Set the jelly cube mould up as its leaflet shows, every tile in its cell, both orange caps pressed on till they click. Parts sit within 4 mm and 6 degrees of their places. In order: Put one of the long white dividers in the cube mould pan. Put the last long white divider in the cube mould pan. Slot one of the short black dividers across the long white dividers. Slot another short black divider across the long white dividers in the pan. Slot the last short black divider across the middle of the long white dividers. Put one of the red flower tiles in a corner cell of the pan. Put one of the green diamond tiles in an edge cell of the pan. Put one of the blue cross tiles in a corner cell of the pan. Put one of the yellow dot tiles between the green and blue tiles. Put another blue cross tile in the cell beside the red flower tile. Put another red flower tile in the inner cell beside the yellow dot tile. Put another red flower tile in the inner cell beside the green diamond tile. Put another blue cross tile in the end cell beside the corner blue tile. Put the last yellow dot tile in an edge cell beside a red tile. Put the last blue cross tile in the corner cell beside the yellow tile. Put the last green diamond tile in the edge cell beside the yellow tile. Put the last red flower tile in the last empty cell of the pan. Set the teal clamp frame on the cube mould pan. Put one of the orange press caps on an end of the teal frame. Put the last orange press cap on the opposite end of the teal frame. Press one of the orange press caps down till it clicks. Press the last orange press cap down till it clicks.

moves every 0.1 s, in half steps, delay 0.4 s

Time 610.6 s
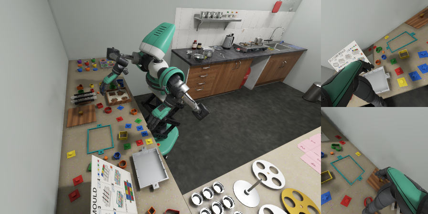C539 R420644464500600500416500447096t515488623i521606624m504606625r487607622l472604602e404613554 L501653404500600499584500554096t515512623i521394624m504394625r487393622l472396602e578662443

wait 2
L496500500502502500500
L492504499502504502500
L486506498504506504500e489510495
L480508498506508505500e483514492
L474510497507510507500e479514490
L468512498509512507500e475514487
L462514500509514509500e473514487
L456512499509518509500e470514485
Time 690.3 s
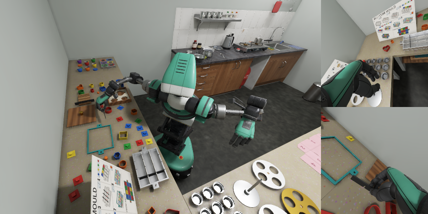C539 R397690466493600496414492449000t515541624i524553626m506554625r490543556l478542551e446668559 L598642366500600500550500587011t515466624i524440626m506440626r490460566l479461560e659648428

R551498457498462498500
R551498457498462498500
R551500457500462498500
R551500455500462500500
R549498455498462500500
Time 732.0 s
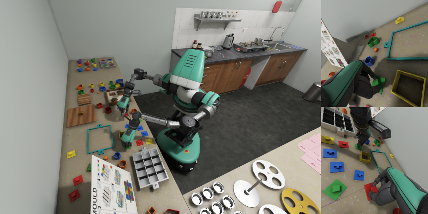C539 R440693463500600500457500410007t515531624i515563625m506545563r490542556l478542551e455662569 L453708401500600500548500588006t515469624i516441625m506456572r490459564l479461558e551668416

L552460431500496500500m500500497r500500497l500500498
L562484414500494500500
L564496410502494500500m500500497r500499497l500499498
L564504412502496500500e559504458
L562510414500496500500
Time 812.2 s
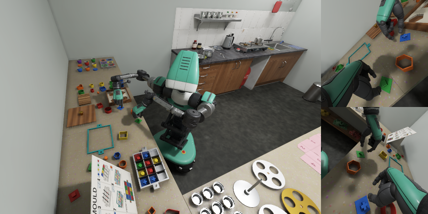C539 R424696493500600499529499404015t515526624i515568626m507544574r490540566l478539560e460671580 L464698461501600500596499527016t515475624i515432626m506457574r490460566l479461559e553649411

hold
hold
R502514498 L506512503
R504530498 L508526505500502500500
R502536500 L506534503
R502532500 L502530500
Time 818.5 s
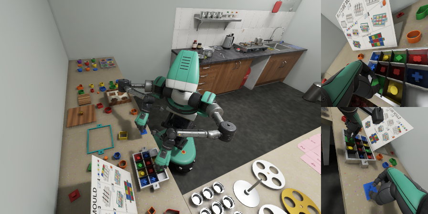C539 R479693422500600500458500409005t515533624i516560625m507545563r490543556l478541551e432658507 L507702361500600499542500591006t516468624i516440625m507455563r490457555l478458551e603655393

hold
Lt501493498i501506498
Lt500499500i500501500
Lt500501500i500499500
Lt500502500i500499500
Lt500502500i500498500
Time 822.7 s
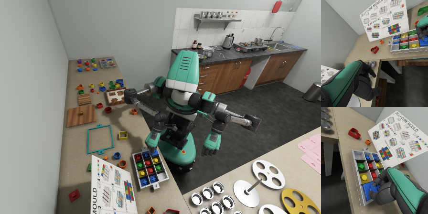C539 R499698385501600499457499410005t515533624i516560625m507545563r490543556l478541551e451657471 L570672369500600500550500587017t515475624i516431625m506457574r490460566l478461559e655659418

R500510500
R500510500
R500510500
R500510502
R502510502
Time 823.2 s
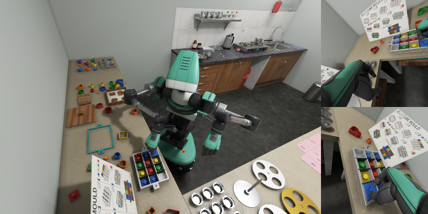C539 R499701385501600499457499410005t515533624i516560626m507545563r490543556l478541551e451659471 L570672369500600500550500587017t515475624i516431625m506457574r490460566l478461559e655659418

R500506500
R500502500
hold
hold
Rt501510497i502490497
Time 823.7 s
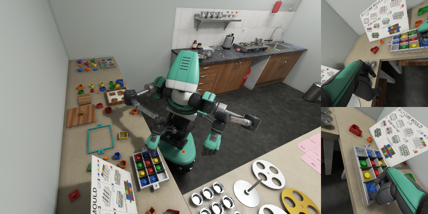C539 R499704385501600499457499410005t515533624i516560626m507545563r490543556l478541551e451660471 L570672369500600500550500587017t515475624i516431625m506457574r490460566l478461559e655659418

Rt500504499i501496499
Rt500499500i500501500
hold
Rt500498500i499501500
Rt500498500i499502500
Rt500496500i499504500
hold
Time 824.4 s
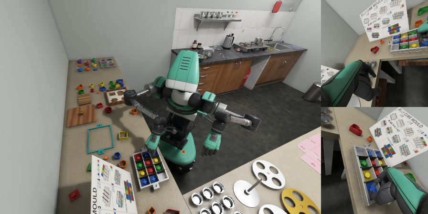C539 R499704385501600499457499410006t515532624i516561626m507545563r490543556l478541551e451661471 L570672369500600500550500587017t515475624i516431625m506457574r490460566l478461559e655659418

Rt500498500m500499504r500499502l500499501
Ri500501500m500499505
Rl500499502
R500496500t500496500i500503499m499500505r500500503 L495494508
R500490500t501495500m499500505r500500504l501499505 L486488515
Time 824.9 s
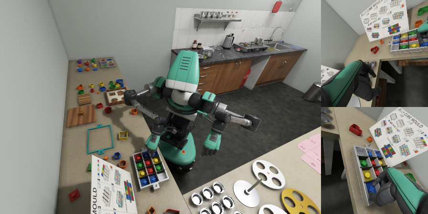C539 R499704385501600499457499410011t515529624i515565626m507545563r490543556l478541551e451661471 L570672369500600500550500587017t515475624i516431625m506457574r490460566l478461559e655659418

R500478500t501495500i500503500m499500505r500499503l501500504 L472476531
R500466502t501496500m500499503r500500502l501500503 L457462548
R491462507m500500502r500500502l500500502 L447452559
R478466514t500499500i500501500m500500502r500500502e488480517 L443450564e455456469
R455476525r500500502l500500502e472484535 L441450564e449448470
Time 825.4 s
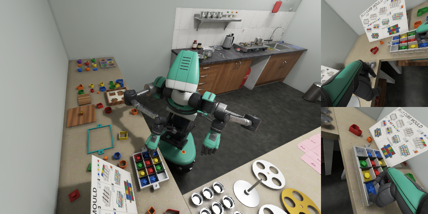C539 R499703385501600499457499410014t514526624i515568625m506544570r490542560l478540554e451660471 L568671371500600500550500587017t515475624i516431625m506457574r490460566l478461559e654658418

R431490541r500500502 L441448564
R414498551502502500500t500501500l501500501 L438448566
R408500552r500499501 L438448566
R406500554r500499501l501499501e457506584 L443452562500500498500
R408498554e462504588 L447454559
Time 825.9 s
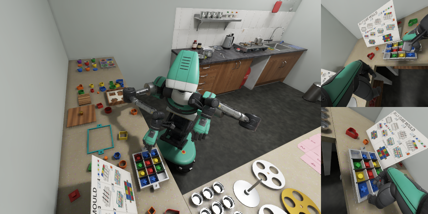C539 R494695388501600499457499410019t515523624i515570626m506543574r490541564l478540558e448656475 L554659386499600500550501587017t515475624i516431625m506457574r490460566l478461559e644648410

R408498554e471506585 L459462546
R408500554e476508586 L472476531
R408500552e483508585 L486488515
R408498552
R408498552
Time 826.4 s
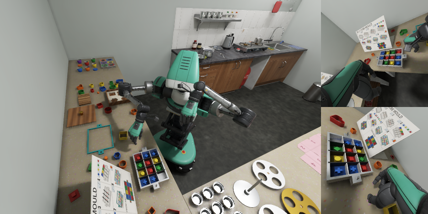C539 R469694402501600499456499410019t515523624i515571626m506543574r490540566l479539560e435659497 L538645403500600500550500587017t515475624i516431625m506457574r490460566l478461559e625634405

R408500554
R408500554500502500500
R408500552
R408498552
R408498554
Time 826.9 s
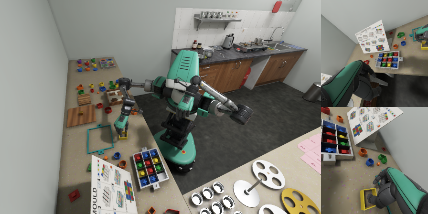C539 R443694416501600499456500410019t515523624i515571626m506543574r490540566l479539560e430661520 L534642407500600500550500587017t515475624i516431625m506457574r490460566l478461559e620630405

R406498554
R406500552502502500500
R408500552
R408498552
R408498552
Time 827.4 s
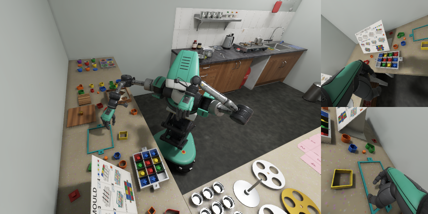C539 R418694431501600499455499410019t515523624i515571626m506543574r490540566l479539560e432663537 L534642407500600500550500587017t515475624i516431625m506457574r490460566l478461559e620630405

R408500554
R408500554
R408500552
R408500552e493492487
R406498552
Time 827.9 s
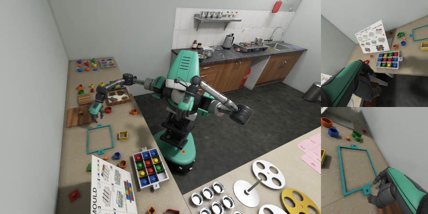C539 R392694446501600500455500411019t515523624i515571626m506543574r490540566l479539560e434664544 L534642407500600500550500587017t515475624i516431625m506457574r490460566l478461559e620630405

R408496552
R414500549
R431498539500502502500
R455498525
R478498514
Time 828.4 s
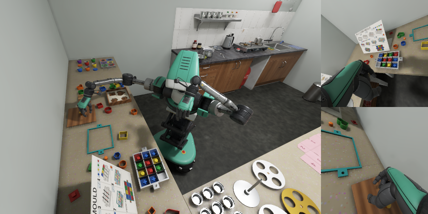C539 R366694460501600500455500411019t515523624i515571626m506543574r490540566l479539560e433663541 L534642407500600500550500587017t515475624i516431625m506457574r490460566l478461559e620630405

hold
R498500502
hold
hold
hold
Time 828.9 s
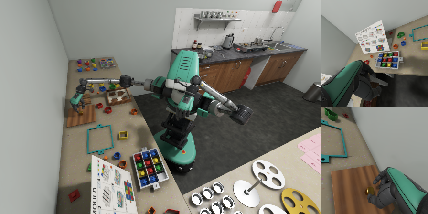C539 R350694469500600500454500411019t515523624i515571626m506543574r490540566l479539560e431662531 L534642407500600500550500587017t515475624i516431625m506457574r490460566l478461559e620630405

B502501502
B506503506
B511506511
B516509517
B521512522
B525515526
